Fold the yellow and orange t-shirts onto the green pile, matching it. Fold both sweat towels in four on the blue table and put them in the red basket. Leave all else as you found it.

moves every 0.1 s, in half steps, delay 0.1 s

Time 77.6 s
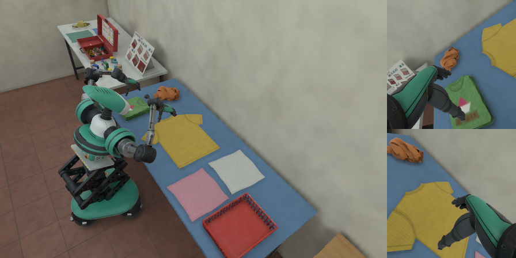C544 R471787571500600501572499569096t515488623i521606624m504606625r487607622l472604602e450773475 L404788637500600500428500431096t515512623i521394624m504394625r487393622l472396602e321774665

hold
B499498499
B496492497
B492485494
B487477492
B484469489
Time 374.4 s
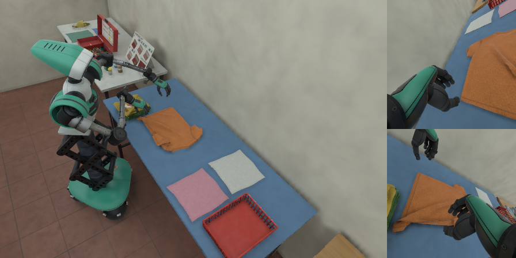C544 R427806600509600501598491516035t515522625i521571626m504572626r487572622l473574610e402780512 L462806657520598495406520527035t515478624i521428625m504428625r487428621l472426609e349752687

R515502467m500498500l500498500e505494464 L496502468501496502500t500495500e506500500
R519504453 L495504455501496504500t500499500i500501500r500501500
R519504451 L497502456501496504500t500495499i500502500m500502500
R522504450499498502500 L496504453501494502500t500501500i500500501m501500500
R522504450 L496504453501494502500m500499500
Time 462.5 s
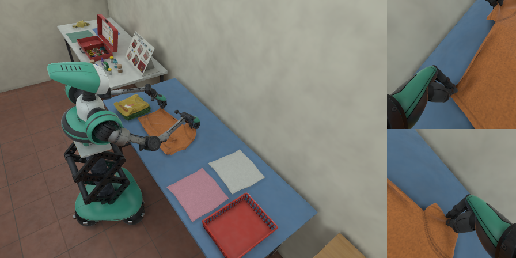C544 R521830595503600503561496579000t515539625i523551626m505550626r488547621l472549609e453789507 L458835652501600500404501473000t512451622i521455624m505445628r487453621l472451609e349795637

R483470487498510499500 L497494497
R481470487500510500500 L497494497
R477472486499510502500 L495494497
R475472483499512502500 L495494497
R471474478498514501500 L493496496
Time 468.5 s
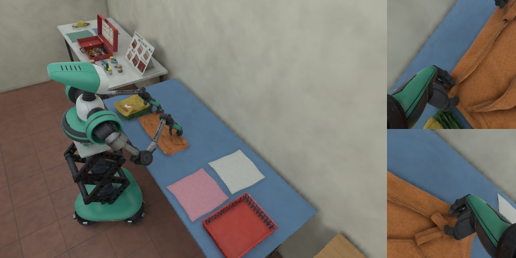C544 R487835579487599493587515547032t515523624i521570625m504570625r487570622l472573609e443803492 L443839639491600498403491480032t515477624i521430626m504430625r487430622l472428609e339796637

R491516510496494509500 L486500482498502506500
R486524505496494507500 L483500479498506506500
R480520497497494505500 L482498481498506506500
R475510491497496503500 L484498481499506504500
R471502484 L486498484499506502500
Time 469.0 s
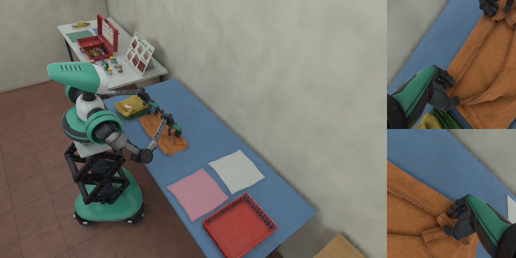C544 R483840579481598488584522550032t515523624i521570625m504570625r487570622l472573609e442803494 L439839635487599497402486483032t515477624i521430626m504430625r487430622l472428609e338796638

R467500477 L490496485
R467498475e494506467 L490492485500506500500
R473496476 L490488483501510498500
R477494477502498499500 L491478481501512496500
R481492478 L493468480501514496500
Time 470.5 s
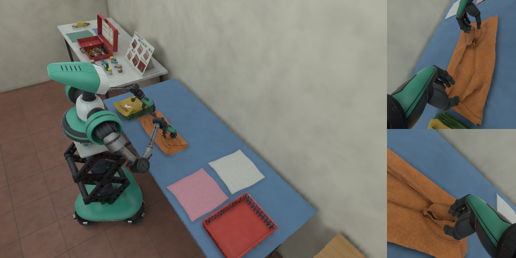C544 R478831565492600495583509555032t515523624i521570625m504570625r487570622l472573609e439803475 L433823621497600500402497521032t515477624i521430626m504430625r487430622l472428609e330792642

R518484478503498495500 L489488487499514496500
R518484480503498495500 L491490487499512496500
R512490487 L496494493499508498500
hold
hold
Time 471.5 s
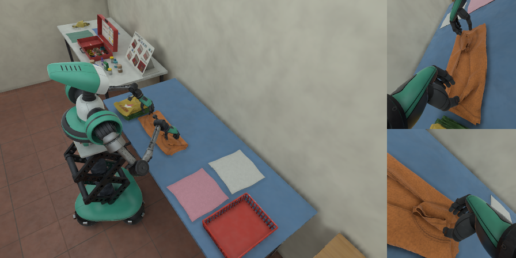C544 R482830562496600497583505556054t515513624i521581625m504582625r487581622l472585610e439801470 L431821619500600500404500528032t515477624i521430626m504430625r487430622l472428609e328791642

R503510497t500482500i500517500m500517500r500517500l500514496
R503510497501500498500r500513500
R503512497501500498500
R503512495501500498500
R505512495502500499500
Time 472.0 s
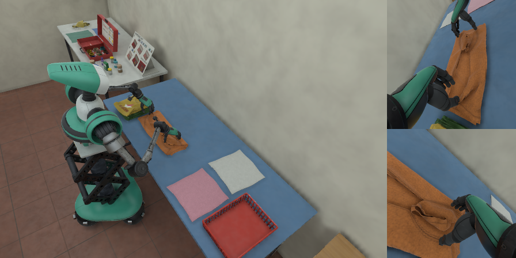C544 R483833560498600498583503556088t515495624i521598625m504598625r487599622l473597606e438801468 L431821619500600500404500528032t515477624i521430626m504430625r487430622l472428609e328791642

R505510497503500497500
R503512497
R503512497501500498500
R503512495501500498500
R505512495
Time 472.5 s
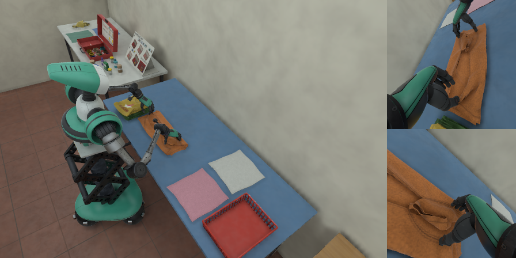C544 R484836560499600499583501556089t515495624i521598625m504598625r487599622l473597606e437802466 L431821619500600500404500528032t515477624i521430626m504430625r487430622l472428609e328791642

R505512495502502499500
R503510497
R501510496501500498500
R503508497
R503508497501500498500
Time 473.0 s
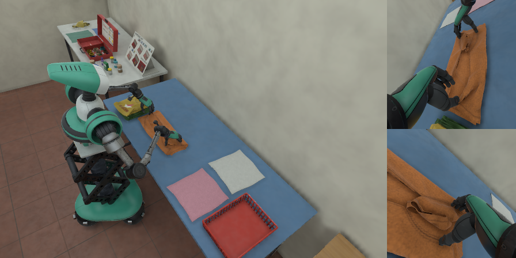C544 R485839559501600500583500556089t515495624i521598625m504598625r487599622l473597606e436802465 L431821619500600500404500528032t515477624i521430626m504430625r487430622l472428609e328791642

R503506497
R502504499501500498500
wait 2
R498500499
hold
R500502500
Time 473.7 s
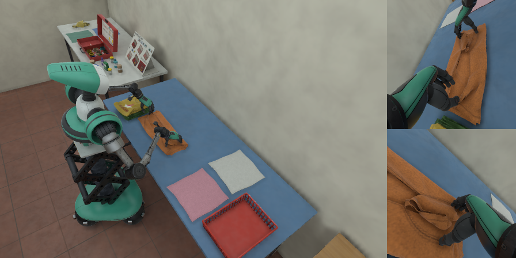C544 R485840558502600500583498556089t515495624i521598625m504598625r487599622l473597606e435802464 L431821619500600500404500528032t515477624i521430626m504430625r487430622l472428609e328791642

R500502500
R500504500
hold
R500504500
R500504500
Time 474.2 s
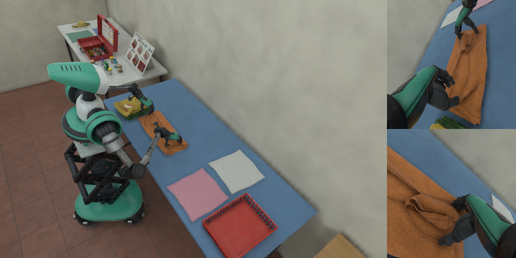C544 R486841558502600500583498556089t515495624i521598625m504598625r487599622l473597606e435802465 L431821619500600500404500528032t515477624i521430626m504430625r487430622l472428609e328791642

R500504500
R500502500
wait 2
R500500500
hold
R501500498
R503502495
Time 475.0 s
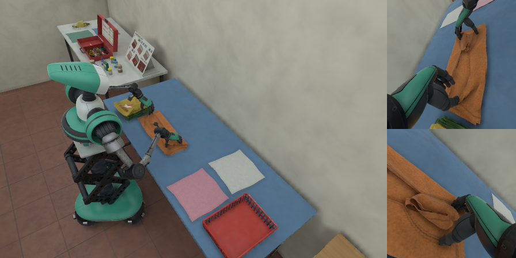C544 R486841558502600500583498556089t515495624i521598625m504598625r487599622l473597606e435802464 L431821619500600500404500528032t515477624i521430626m504430625r487430622l472428609e328791642

R507502489
R508504486
R510504484
R511504482
R513502481
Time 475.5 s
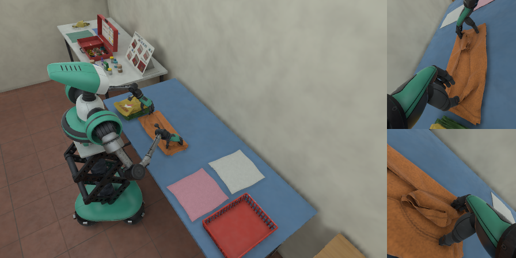C544 R488842555502600501583498556089t515495624i521598625m504598625r487599622l473597606e435801462 L431821619500600500404500528032t515477624i521430626m504430625r487430622l472428609e328791642

R514504479
R514504477
R514504477t500501500
R514502477
R514502479t499501500
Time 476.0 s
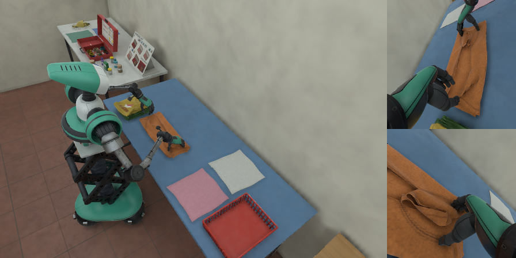C544 R492843549502600501583498556088t516495624i521598625m504599625r487599622l473597606e435798458 L431821619500600500404500528032t515477624i521430626m504430625r487430622l472428609e328791642

R514504479
R513504481
R511504482
R510504484
R510504486
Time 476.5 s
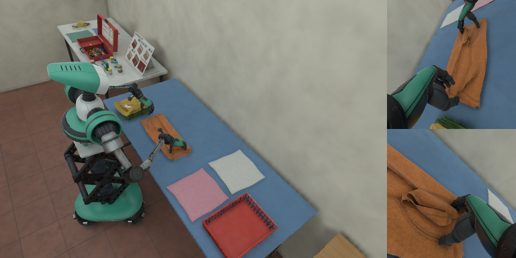C544 R494843545502600501583498556089t516495624i521598625m504599625r487599622l473597606e435796455 L431821619500600500404500528032t515477624i521430626m504430625r487430622l472428609e328791642

R507504489t498501500
hold
hold
hold
R500478500500498500500t500507500i500495500m500494500r500495500l500495502 L498498499500504500500t500501500i500498500m500499500r500498500l500498500
R500456500t500512500i500489500m500489500r500489500l500489503 L497498497500506500500
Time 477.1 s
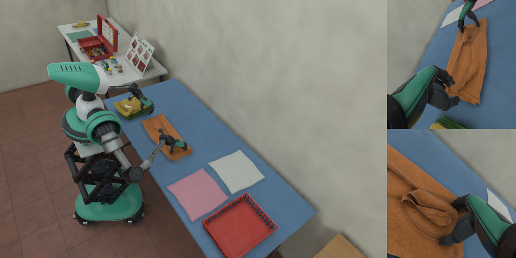C544 R495842544502600501583498556088t515495624i521598625m504599625r487599622l473597606e435795454 L431821619500600500404500528032t515477624i521430626m504430625r487430622l472427609e328791642

R499442502502496501500t500512500i500489500m500488500r500489500l500488502 L497498497500508500500l500499500
R497446505502494501500t500512500i500489500m500488500r500489500l499489500 L497500497500508500500
R497454510500492500500t500512500i500488500m500488500r500488500l499493499 L496500499500510500500
R499466512498488501500t500511500i500488500m500488500r500488500 L496500499500510500500
R495472519499482502500t500505500i500497500m500497500r500493500l500498500 L496500499500508500500
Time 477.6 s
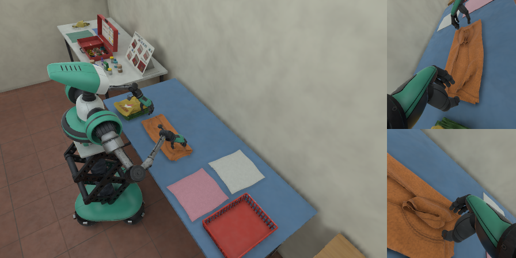C544 R495829546501600501579498561045t515517624i521577626m504577625r487578622l472579609e439792454 L430821618500600500407500536034t515477624i521429626m504429625r487428622l472426609e328790643

R493476527500478500500t501513498i500493499m500496499r500494500l500495500 L496500499500508500500
R490478537500476500500t500499500i500497500m500497500r500498500l500498500 L497500497498510499500
R488478546499476502500t500499500i500499500m500498500r500497500l500498500 L497498497498510499500
R486480552499474502500t501513497i500493498m500496499r500499500 L496498499500510500500
R485482558500474500500t500501500i500499500m500498500 L496500499500510500500
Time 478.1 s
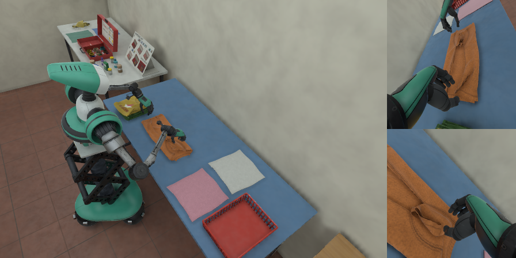C544 R493824554500600501567499574037t515521624i521573625m504573625r487573622l472575609e444792460 L430821617500600500410500543034t515477624i521428626m504429625r487428622l472426609e328790643

R484486560500474500500t500506499i500496500m500497500 L496500499500512500500
R483488564500472500500t499493502i500503501m500500501 L497500497500512500500
R482490561500472500500 L497500497500512500500
R482494559500470500500m500501500 L497500497500510500500
R483494557500470500500 L497498497500512500500
